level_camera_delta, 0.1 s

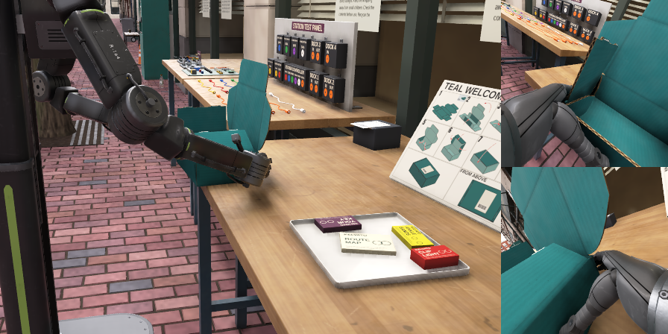R -15 390 1323, -56 36 75, 79 -4 61, 81, tips 11 -22 97, 18 99 98, 3 100 99, -11 100 97, -24 97 79. L -177 389 1471, 79 50 -36, -37 -9 -93, 81, tips 12 19 98, 18 -95 100, 4 -99 101, -11 -100 97, -24 -96 80. Base. Camera 1236, 0 29 96, 100 -1 0

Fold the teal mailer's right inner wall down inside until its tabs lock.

R495501507500487500500t507503501i500500500m500500500r500500500l500500501 L501501501500497500500t502500500i501512504m500500500r500500500l500500501 B500500500
